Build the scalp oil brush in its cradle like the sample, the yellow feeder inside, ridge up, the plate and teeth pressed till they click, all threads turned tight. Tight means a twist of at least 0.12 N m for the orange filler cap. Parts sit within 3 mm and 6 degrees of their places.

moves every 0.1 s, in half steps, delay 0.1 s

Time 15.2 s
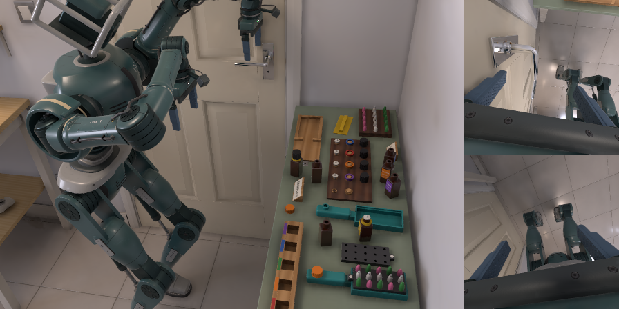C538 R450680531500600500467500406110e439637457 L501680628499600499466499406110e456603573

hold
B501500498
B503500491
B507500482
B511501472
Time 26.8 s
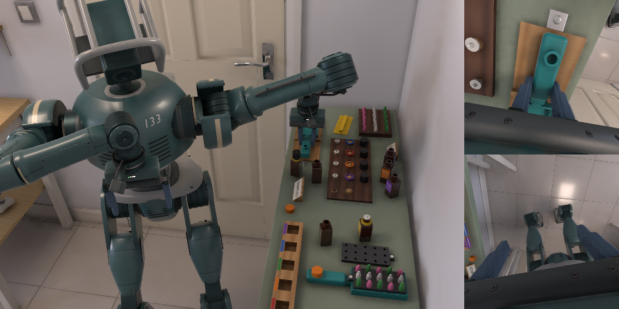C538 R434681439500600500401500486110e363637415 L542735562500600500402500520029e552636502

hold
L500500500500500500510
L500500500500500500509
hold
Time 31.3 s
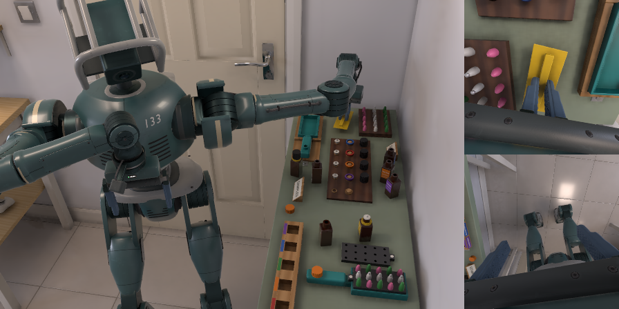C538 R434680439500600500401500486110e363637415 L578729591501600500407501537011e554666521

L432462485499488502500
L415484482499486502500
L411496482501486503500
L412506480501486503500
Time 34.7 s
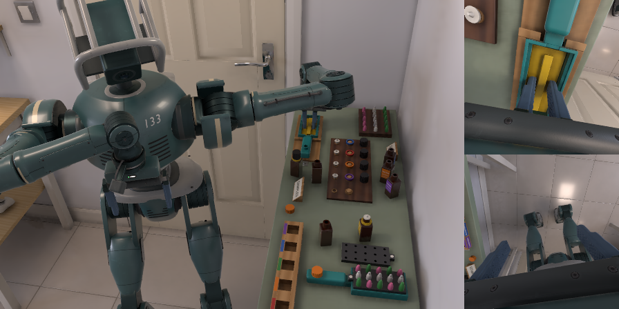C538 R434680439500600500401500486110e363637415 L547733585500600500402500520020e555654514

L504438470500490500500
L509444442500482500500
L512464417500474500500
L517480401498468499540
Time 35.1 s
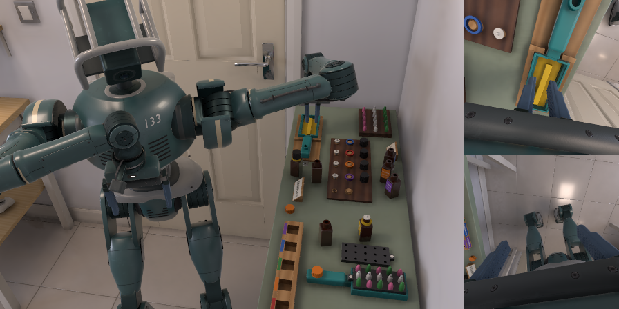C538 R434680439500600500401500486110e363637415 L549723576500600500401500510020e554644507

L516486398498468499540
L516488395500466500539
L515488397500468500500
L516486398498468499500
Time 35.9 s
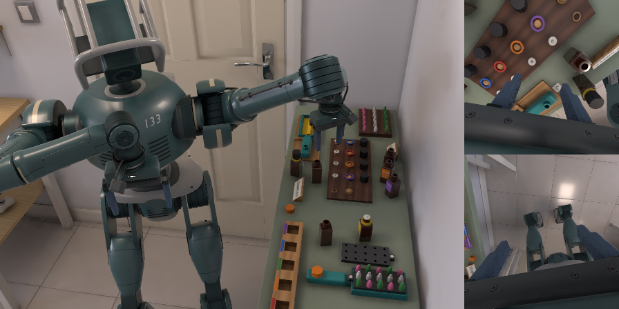C538 R434680439500600500401500486110e363637415 L555716530500600500408500462063e538622472

L517494396498466499500
L517496394498466499500
L516496395499466502500
L516496395497466501500
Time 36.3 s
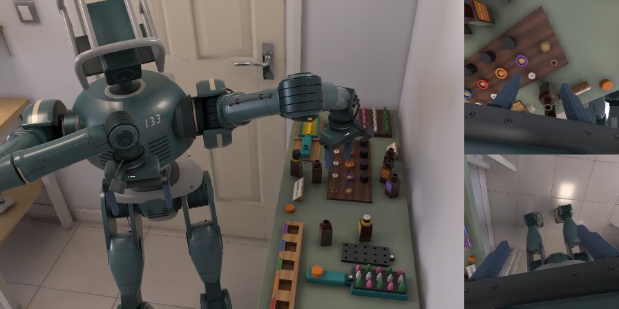C538 R434680439500600500401500486110e363637415 L558715508500600500420500440063e525622455

L517496394498466499500
L516496395498468499500
L514496394498468499500
L514496394497466501500
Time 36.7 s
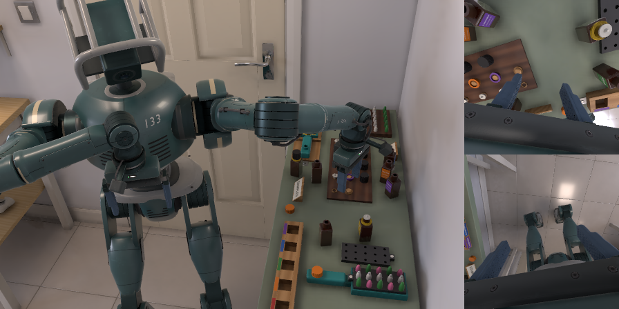C538 R434680439500600500401500486110e363637415 L562714482500600500439501420063e508628440

L516496395497466501500
L516496395500466500500e460522476
L515498397500466500500
L516502395498466499500
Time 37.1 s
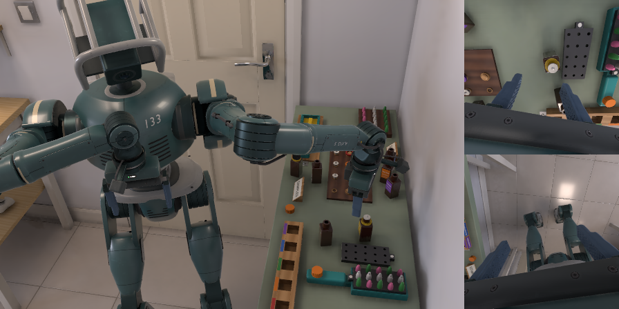C538 R434680439500600500401500486110e363637415 L565713460500600501461501408063e499634434

L515508397498468499500
L511520418497474501500
L506536459497486501500
L503534490
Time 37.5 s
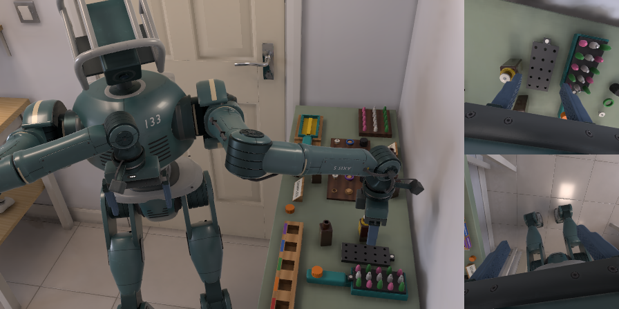C538 R434680439500600500401500486110e363637415 L567717443500600500478500402063e496639431

L500518500
hold
hold
hold
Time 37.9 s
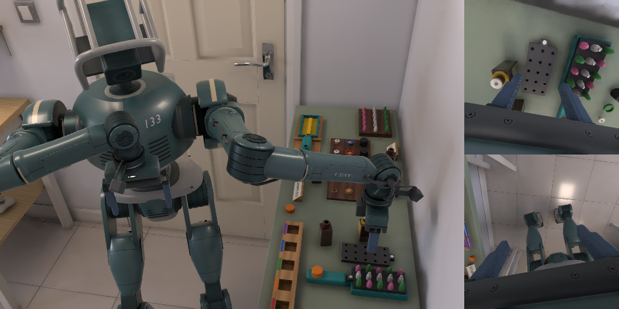C538 R434680439500600500401500486110e363637415 L567720443500600500479500402063e497642431

L509516505501498498500
L514532508
L509540508500498500500
L503536502
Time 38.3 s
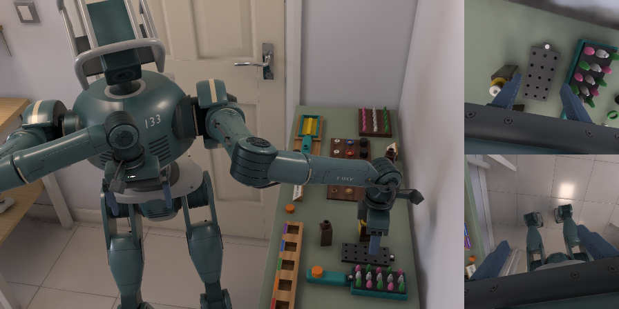C538 R434680439500600500401500486110e363637415 L569726444500600500480500402063e499645431

L502522501
hold
hold
hold
L498516499e506502501
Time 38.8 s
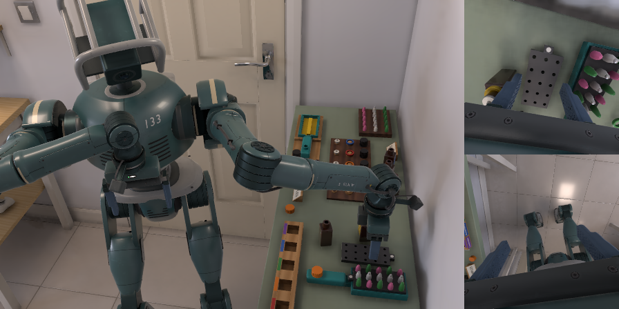C538 R434680439500600500401500486110e363637415 L569729444500600500480500402063e500647430

L498534499
L498540499
L499534502
L500520500
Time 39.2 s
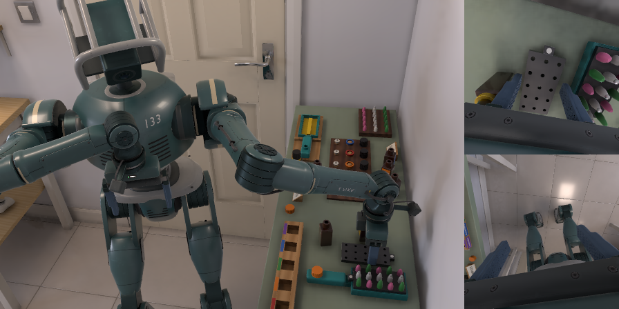C538 R434680439500600500401500486110e363637415 L569735444500600500480500402063e502650430

hold
hold
L500498500500500500485
hold
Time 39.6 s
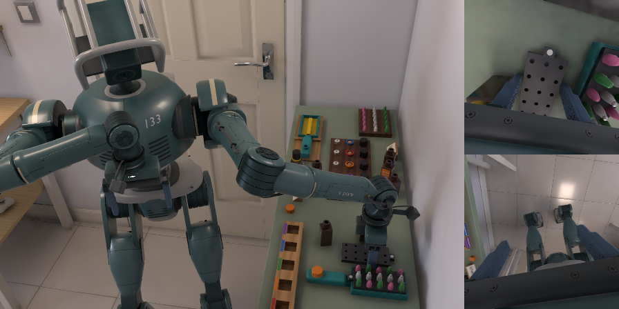C538 R434680439500600500401500486110e363637415 L569737444500600500480500402063e502651430

hold
hold
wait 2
L500478500
L499452497
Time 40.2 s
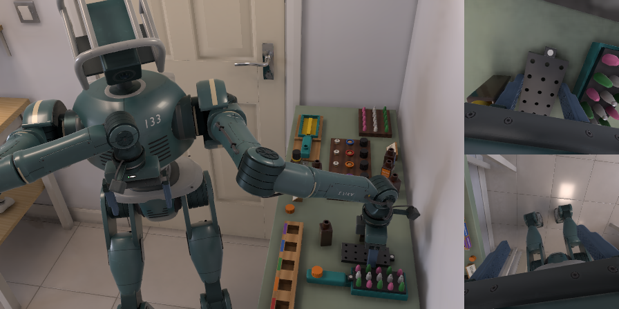C538 R434680439500600500401500486110e363637415 L569737444500600500480500402057e502651430

L499430497
L498416499
L496412514502504501500
L494414534500512500500
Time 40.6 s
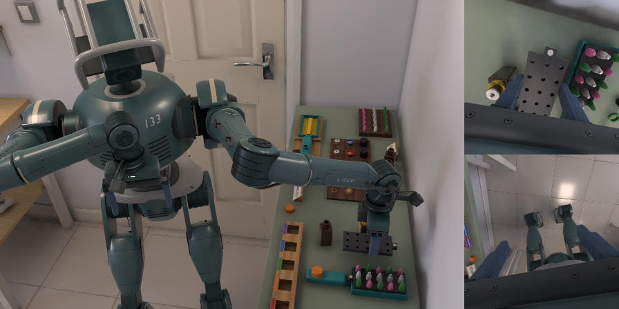C538 R434680439500600500401500486110e363637415 L569723444500600500480500402057e499643431

L490440564500522500500e499446518
L487474588500528500500
L485492600500532500500
L484498605502534501500
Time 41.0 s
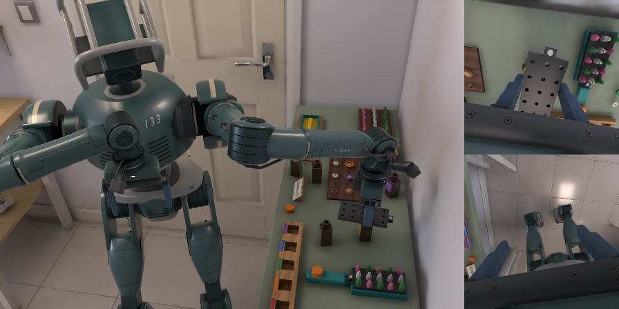C538 R434680439500600500401500486110e363637415 L566710456500600499466500406057e498633434

L483502604502534501500
L484502602503534499500e539468532
L484504602501534498500e543468537
L484504602500534500500e550474541
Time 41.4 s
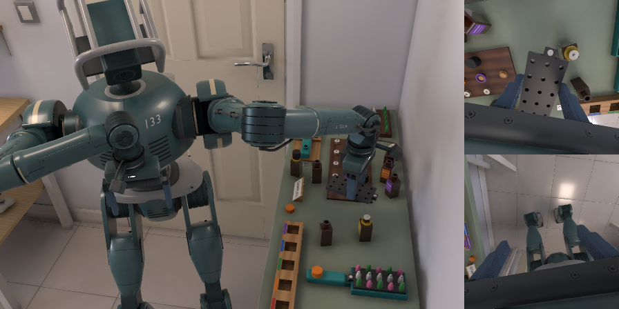C538 R434680439500600500401500486110e363637415 L563710479500600499443500418057e506626440

L483504604502534501500e554476546
L483504604502534501500e556476554
L484504602503534499500
L484504602501534498500
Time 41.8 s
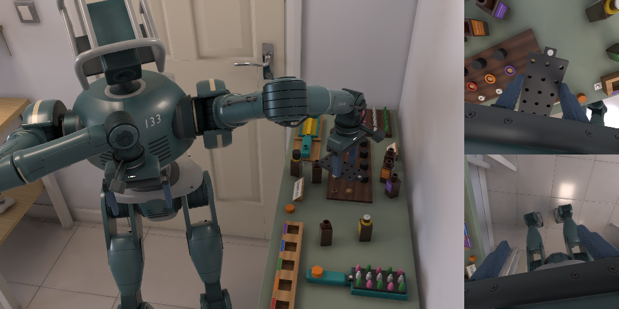C538 R434680439500600500401500486110e363637415 L559711504500600499422499437057e521619454

L483504604500534500500
L481504605502534501500
L483504604502534501500
L484506602502534501500
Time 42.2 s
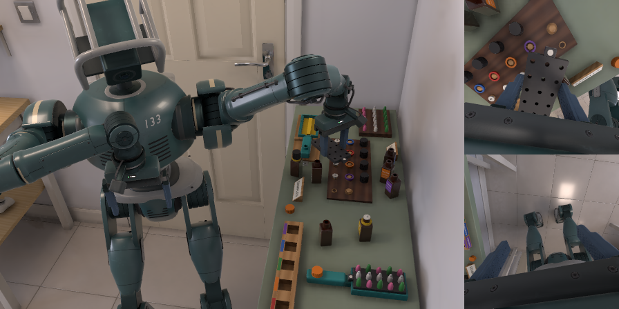C538 R434680439500600500401500486110e363637415 L555712524500600498410499456057e530617466

L482510601503534499500e543504584
L482512601501534498500
L482514601500534500500
L482516601502534501500
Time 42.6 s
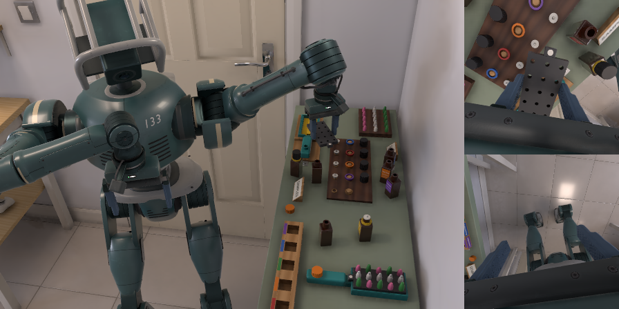C538 R434680439500600500401500486110e363637415 L552714546500600498402500480057e541619485

L482518601502534501500e543564568
L483518599502534501500e549594559
L485524596500532500500e541600564
L486534582500528500500e530600560
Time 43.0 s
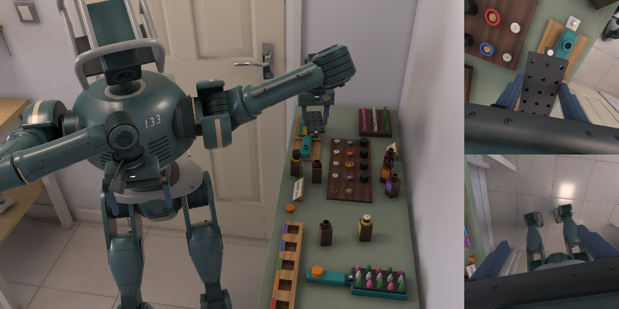C538 R434680439500600500401500486110e363637415 L548719571499600498400499509057e552638504

L490544552500518500500
L496542523501508498500
L500526504
L500508500
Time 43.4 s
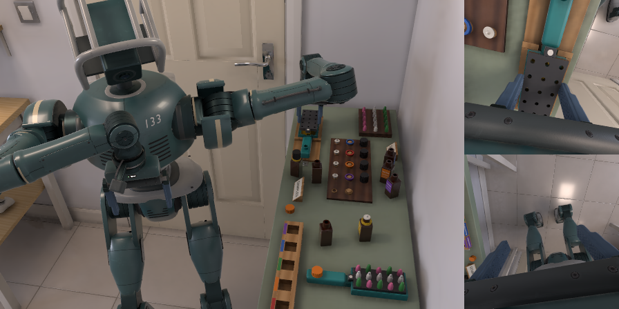C538 R434680439500600500401500486110e363637415 L546727580499600498402500520057e555649510

hold
hold
L500502500503500495500
L501504503503498490500
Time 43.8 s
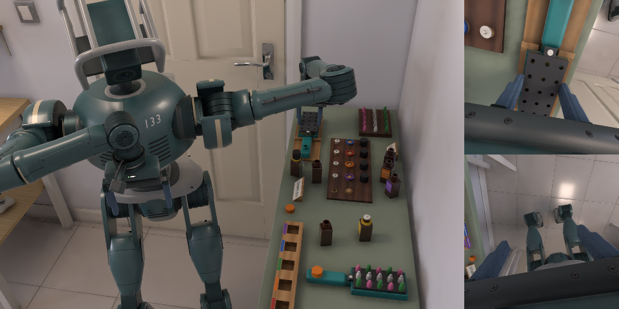C538 R434680439500600500401500486110e363637415 L546728580500600498402500520057e555649511

L501506503
L501508503501500498500
L500510500
L498510499
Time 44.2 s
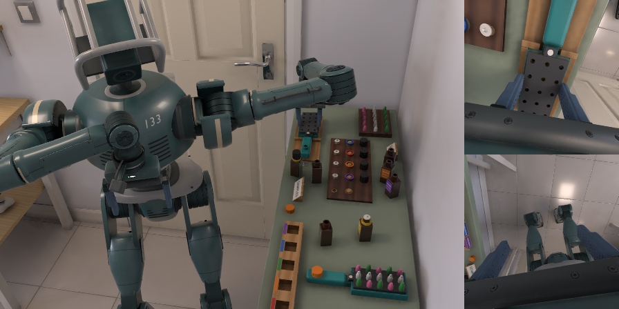C538 R434680439500600500401500486110e363637415 L547730581504600500402504520057e555649511

L497506498
L495506497
L498506496499500502500
L499508497499500506500
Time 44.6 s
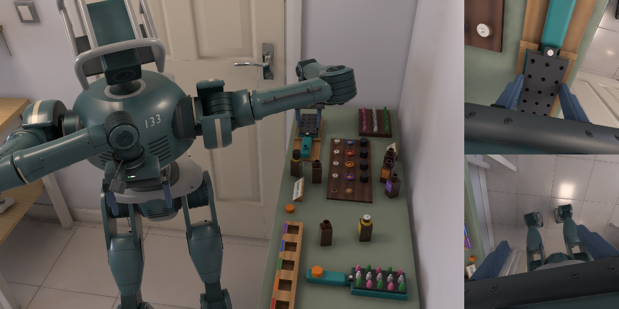C538 R434680439500600500401500486110e363637415 L546730581504600500402504519057e555649511

L501508498497500505500
L503508499495500504500
L503508499
hold
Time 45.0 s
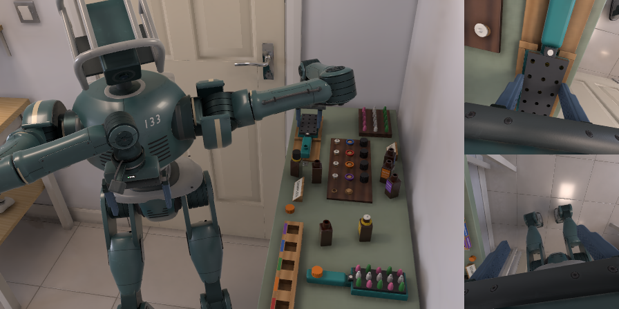C538 R434680439500600500401500486110e363637415 L546730581499600499402500519057e555650511

hold
L501498498
L502490497
L501486494
L502488489
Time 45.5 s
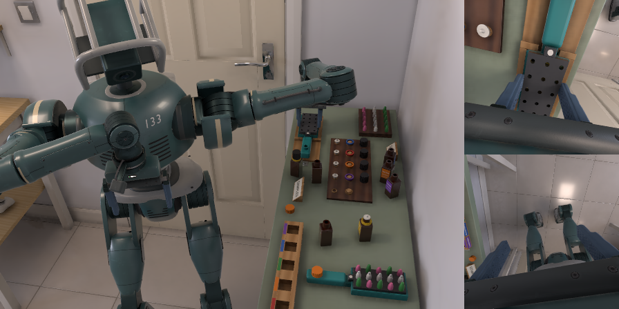C538 R434680439500600500401500486110e363637415 L546729580500600498402500519057e555650511

hold
hold
L500500500
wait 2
L500500507501500494500
